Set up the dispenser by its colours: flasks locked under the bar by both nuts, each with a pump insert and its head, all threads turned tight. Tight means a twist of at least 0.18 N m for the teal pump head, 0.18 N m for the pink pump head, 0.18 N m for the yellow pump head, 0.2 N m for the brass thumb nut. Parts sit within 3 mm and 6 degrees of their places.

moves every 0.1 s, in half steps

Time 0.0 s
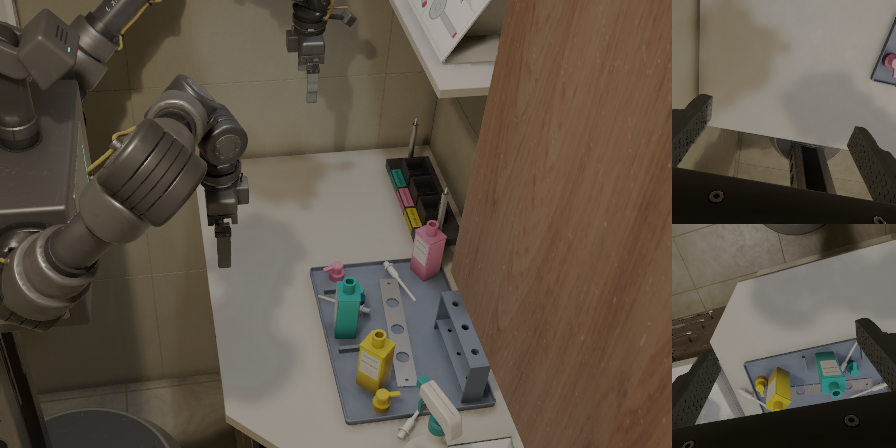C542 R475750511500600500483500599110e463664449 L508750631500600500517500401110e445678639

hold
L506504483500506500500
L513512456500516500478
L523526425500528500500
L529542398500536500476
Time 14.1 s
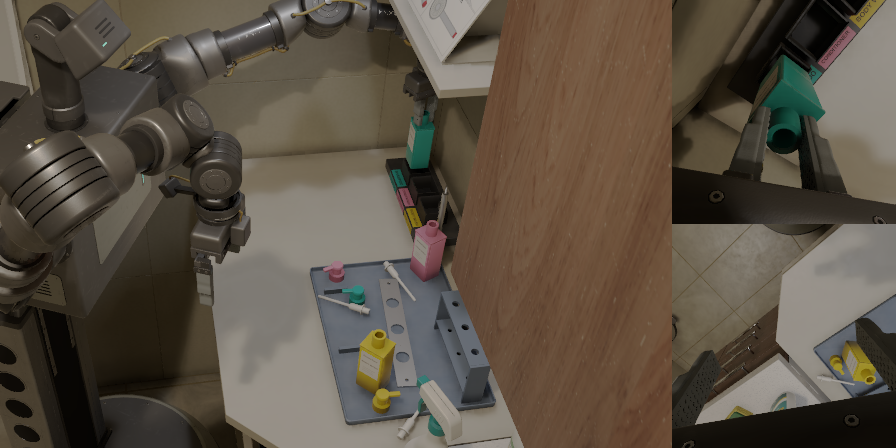C542 R477744485500600500525500597110e440658433 L576786655500600500418500443024e514709639

L500498500500498500500
L503500499501496498500
L504504498501494498500
L501524498
L501544498
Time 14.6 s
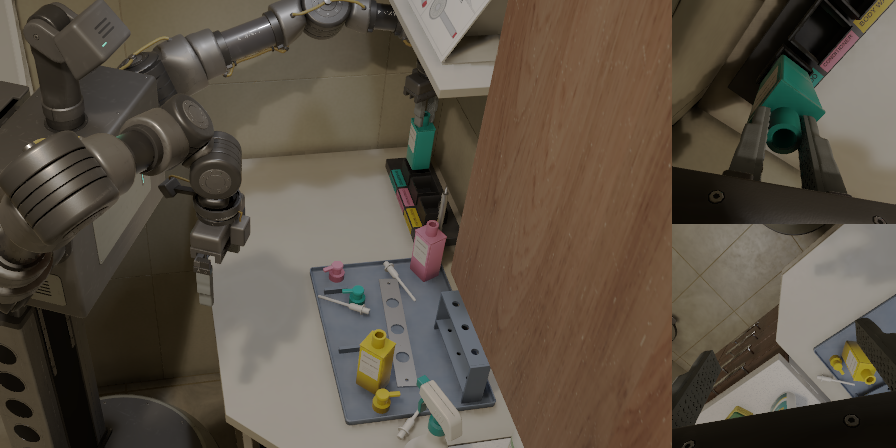C542 R477744485500600500525500597110e440658433 L576786655501600500420501441024e514711639

L500552500
L500546500
L500528500498500499500
hold
hold
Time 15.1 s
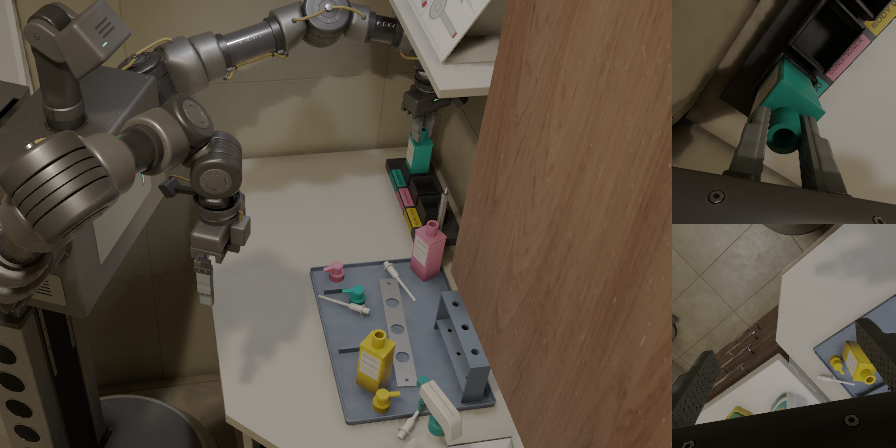C542 R477744485500600500525500597110e440658432 L576797655501600500420501441024e514716642

hold
hold
hold
L500500500500500500518
hold
hold
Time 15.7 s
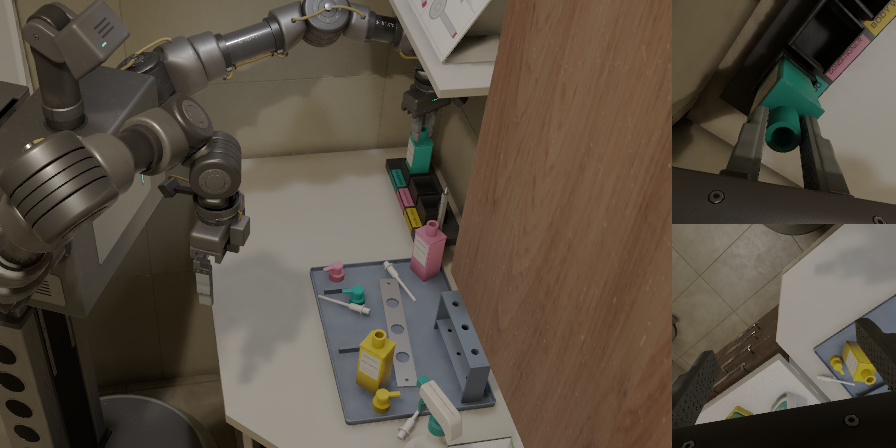C542 R477744484500600500525500597110e440658433 L576797655501600500420501441034e514716642

hold
hold
hold
L500486500
L500462500
L500444484
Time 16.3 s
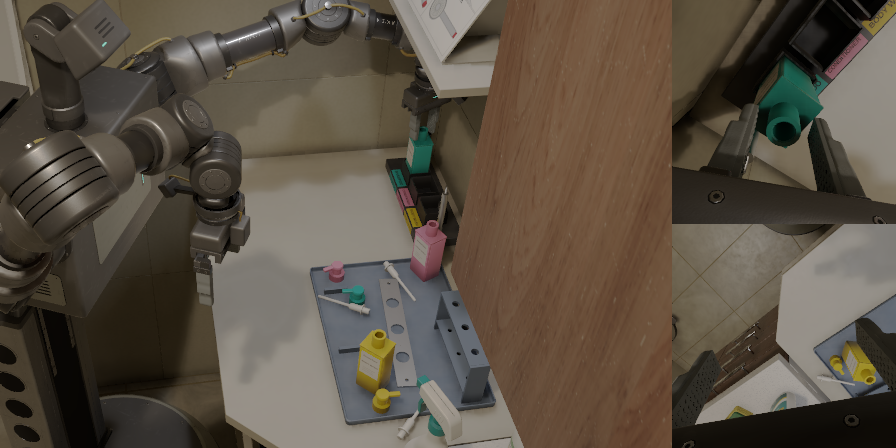C542 R477744485500600500525500597110e440658433 L576795655501600500420501441042e514714641

L500438458
L499448429
L498470403501502503500
L499490387501502503503
L500500381500502500500
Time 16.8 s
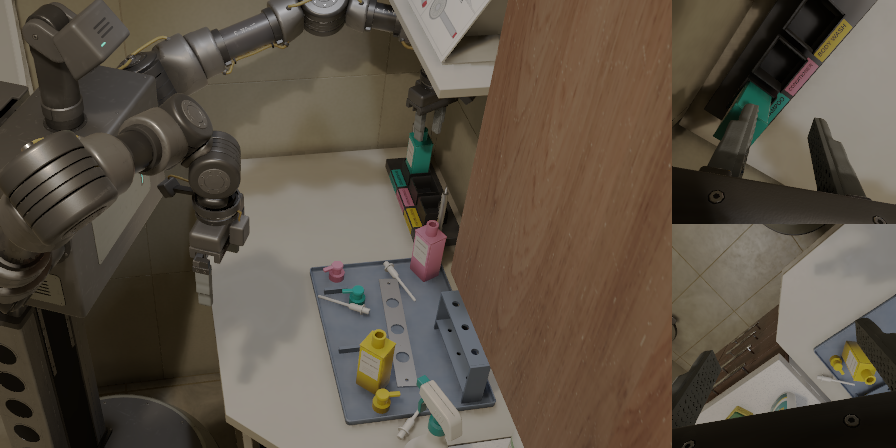C542 R477744484500600500525500597110e440658433 L576783635501600500419501441045e515706636

L499506382500502500500e512490465
L500510385
L499512382499502502503
L500514381
L501516383500502500500
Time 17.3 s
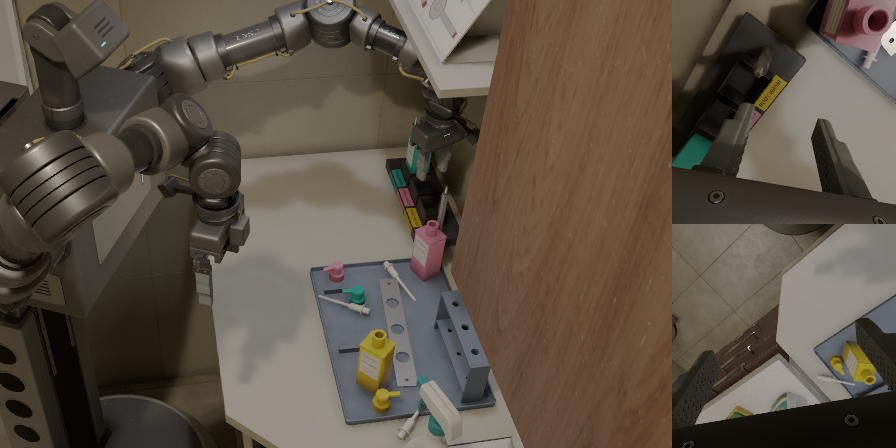C542 R477744485500600500525500597110e441658433 L576785606500600500418500442048e519706623

L501518388500504500500
L499518398
L499514422
L500508453
L500504481e498494487
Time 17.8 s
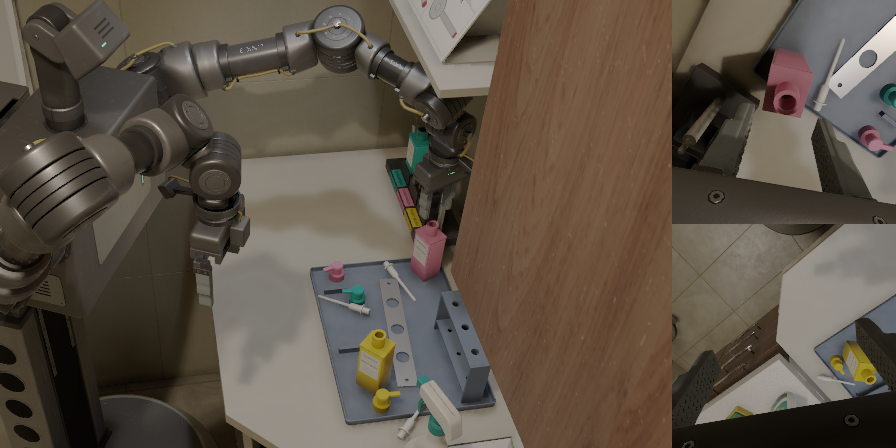C542 R477744484500600500525500597110e441658433 L576789580500600501417500444048e523709608

Le498494499
hold
hold
hold
L500522500
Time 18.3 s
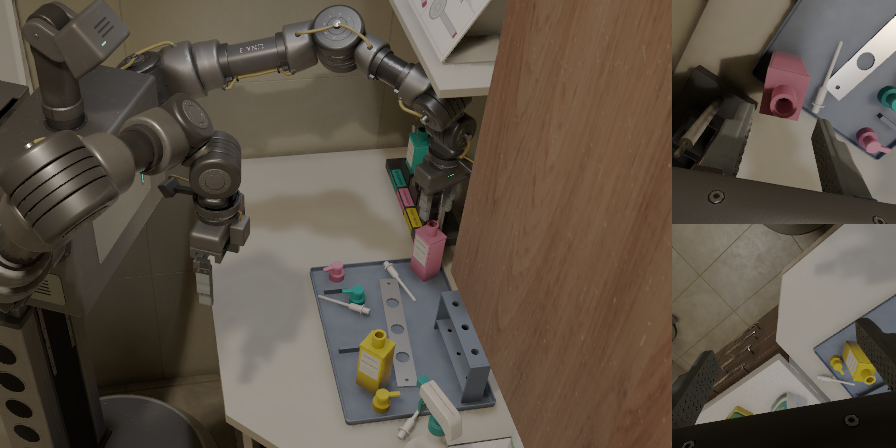C542 R477744485500600500525500597110e441658433 L576790580500600500417500444048e523708608

L501544503497498501500
L501554503
L502546501
L500534500
L498524499
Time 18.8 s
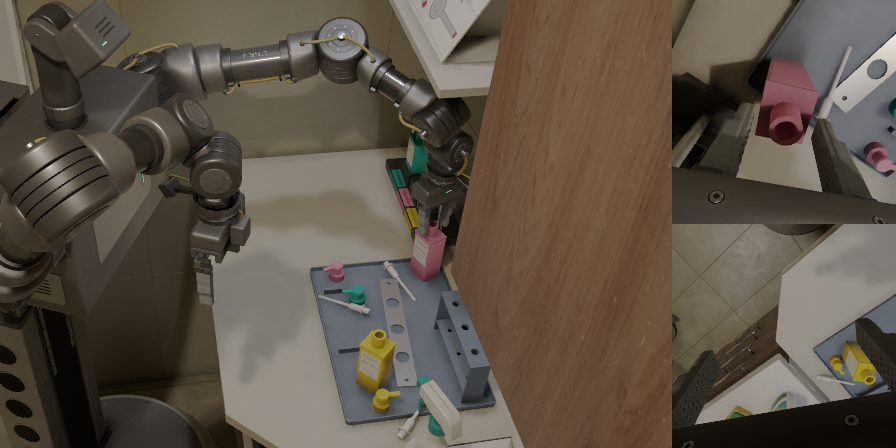C542 R477744485500600500525500597110e441658432 L577800580500600499418499443048e524716609

L498512499
L500504500
hold
L500500500500500500494
L500500500
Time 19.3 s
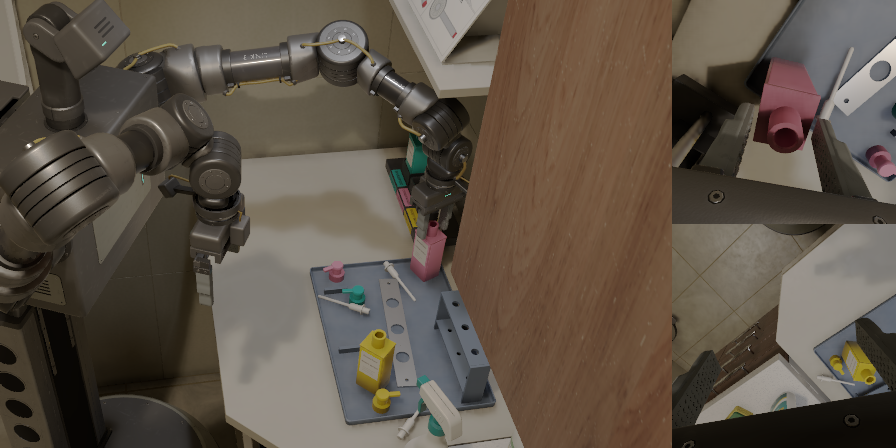C542 R477744485500600500525500597110e441658432 L576803580500600499418499443048e524717609

hold
L500500500500500500494
L500500500500500500494
L499500502500500500494
L499498502500500500494
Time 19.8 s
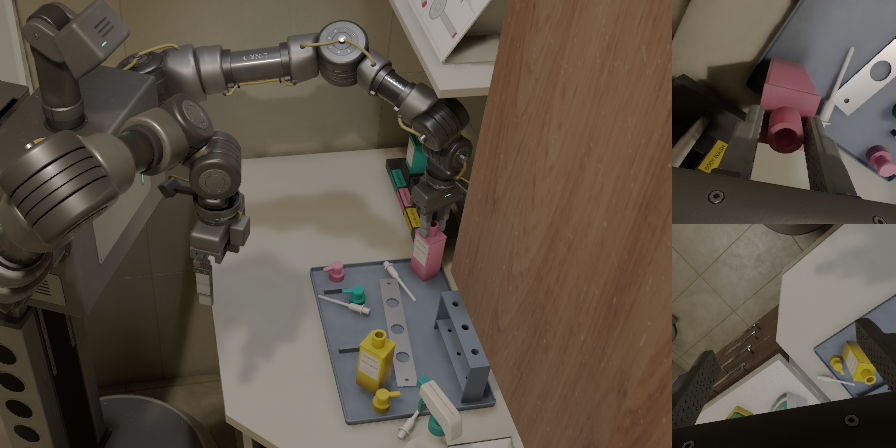C542 R477744484500600500525500597110e441658432 L576803580500600499418499443030e524717609

L500498500500500500494
L500500500500500500494
L498500499500500500494
L500500500500500500494
L500500500
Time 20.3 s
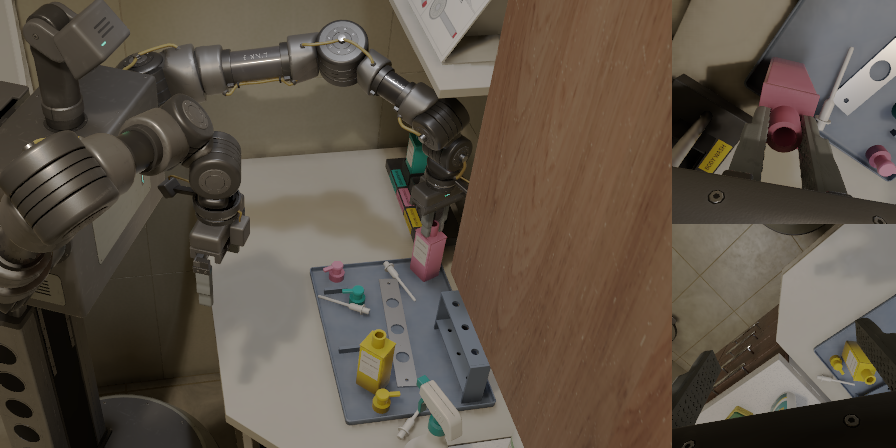C542 R477744484500600500525500597110e441658432 L576803580500600499418499443024e524717609

L500500500500500500494
hold
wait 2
L495470509500502500500
L487442520500504500500
L473430556500510500500
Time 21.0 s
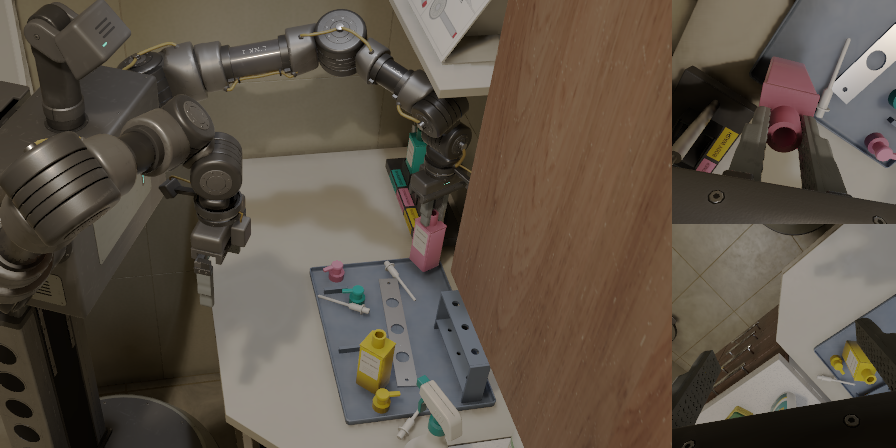C542 R478744484500600500525500597110e441658432 L576797582500600499417500444024e523713613

L460440588500518500500e467450592
L461450614500522500500e459454602
L473464622502524501500
L495474623502526501500
L515482622500526500500
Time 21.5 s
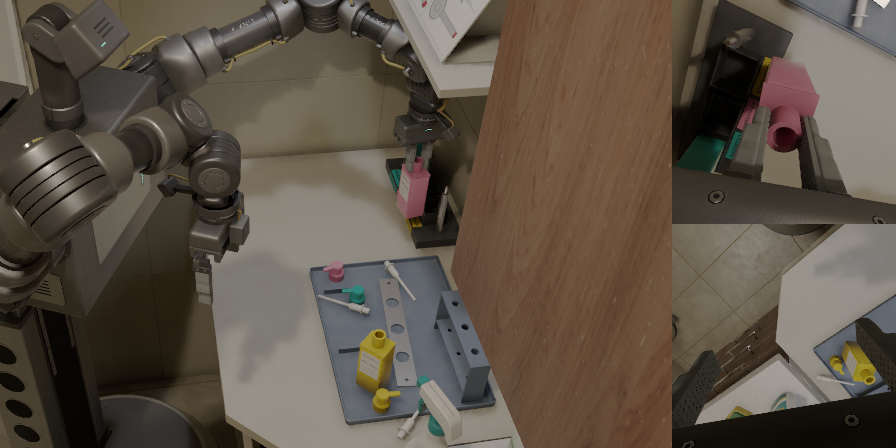C542 R477744485500600500525500597110e440658433 L569784614500600499406500465024e514703636

L533488619500524500500
L546494613503524499500
L546504586503520499500
L540512557501514498500
L524508526
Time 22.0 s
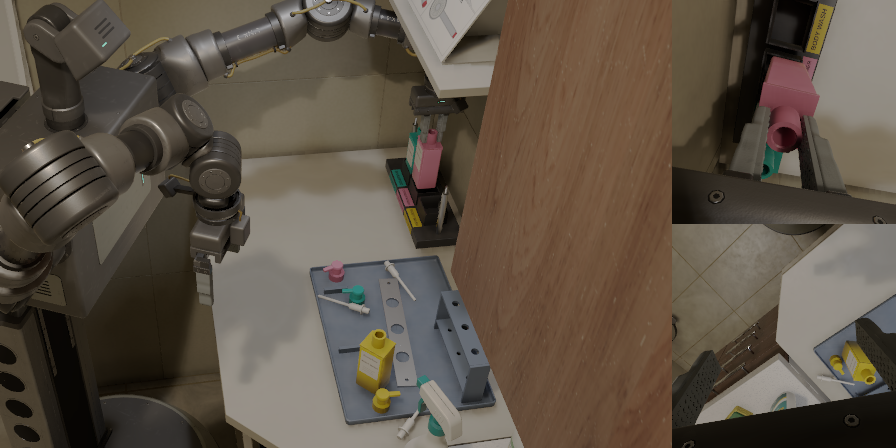C542 R477744485500600500525500597110e440658433 L579785637500600499402500481024e516707633

hold
L500498500
hold
L500502500
L500508500502502501500
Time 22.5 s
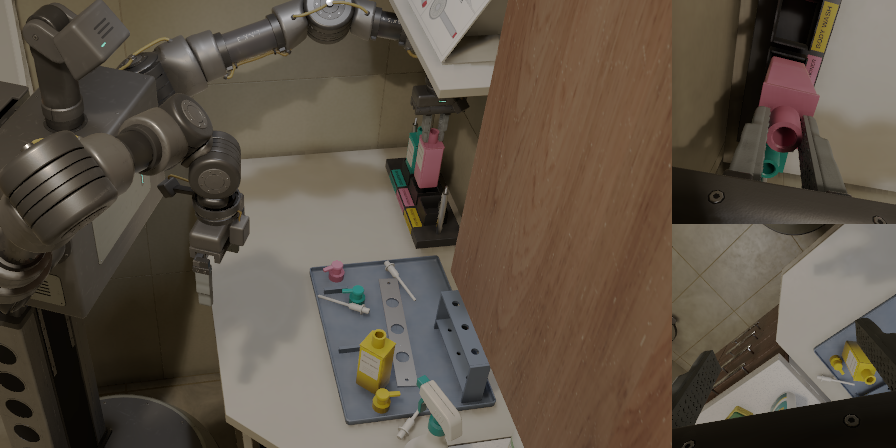C542 R477744485500600500525500597110e440658433 L579785637500600499402500481024e517708632

L502516501
L501530498e501512505
L500542500e501516510
L499546502e503526511
L500540500e504532509
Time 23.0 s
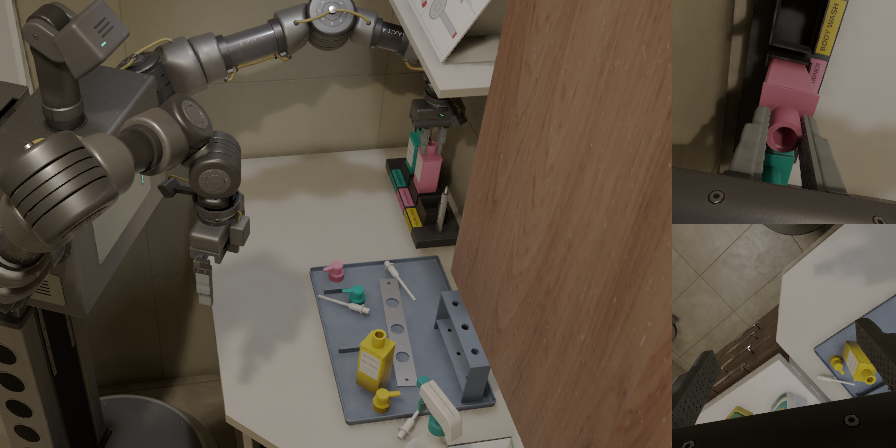C542 R477744484500600500525500597110e441658432 L579795637500600500402500482024e518712633

L500522500
hold
hold
hold
hold
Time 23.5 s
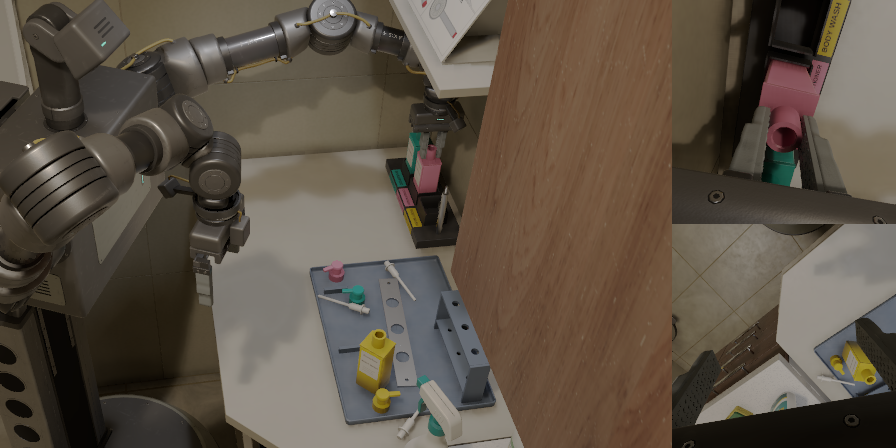C542 R477744484500600500525500597110e441658432 L579797637500600500402500482024e518715634

L500500500500500500518
hold
hold
hold
L500484500
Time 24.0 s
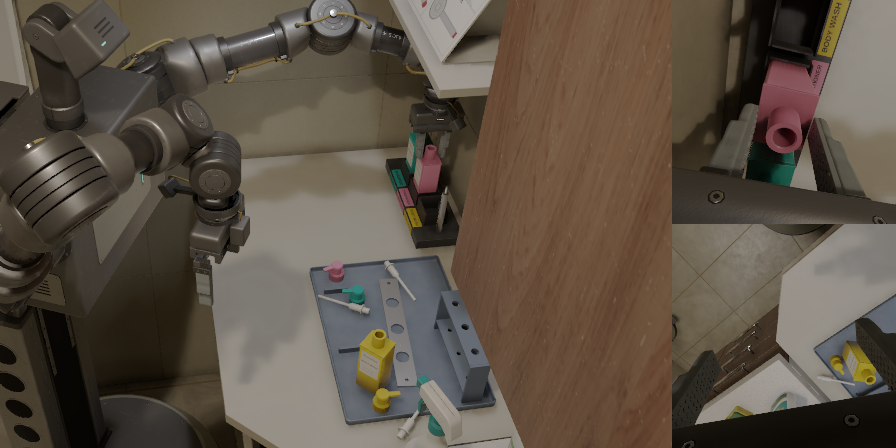C542 R477744484500600500525500597110e441658432 L579796637500600500402500482042e518715634

L500458500
L500446477
L499452436
L498468400500502500500
L497482381
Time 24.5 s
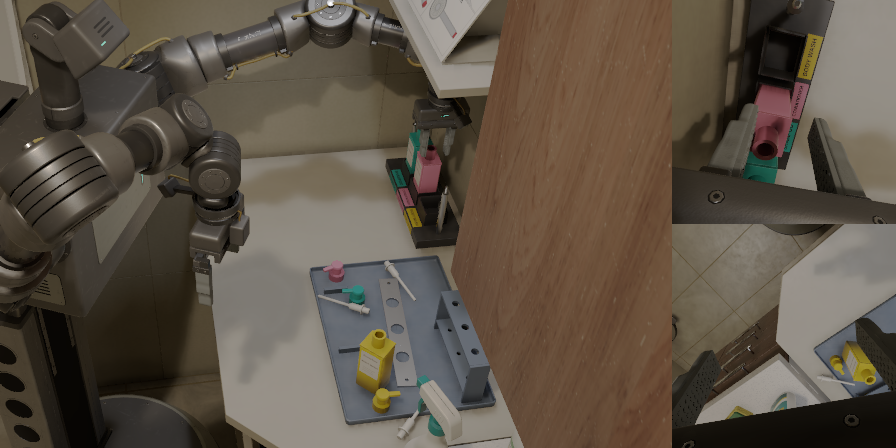C542 R477744485500600500525500597110e441658433 L579786626500600500402500482042e518708629

L496490373500502500503
L490494374
L486496374e509482442
L483498375500502500500e506478436
L480498375e507488434
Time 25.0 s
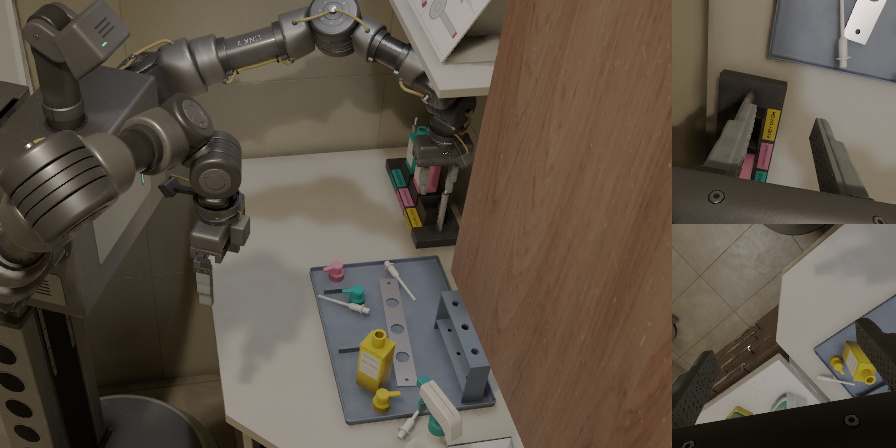C542 R477744485500600500525500597110e441658433 L576784588500600501401501484045e520704615

L477500376e507496434
L474502374497502501500e505496430
L470504376e500490427
L466502376500502500503e498494423
L462502378e497502421
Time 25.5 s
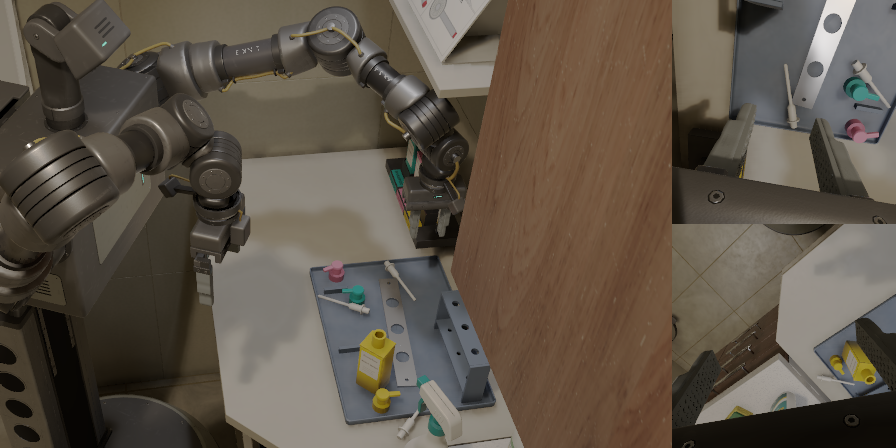C542 R477744485500600500525500597110e441658433 L570785559500600501401500485045e521702596

L459504379e493506419
L457506382497502501500e491508422
L453506382e487508417
L449506384e480504413
L446508385500502500500e471498410
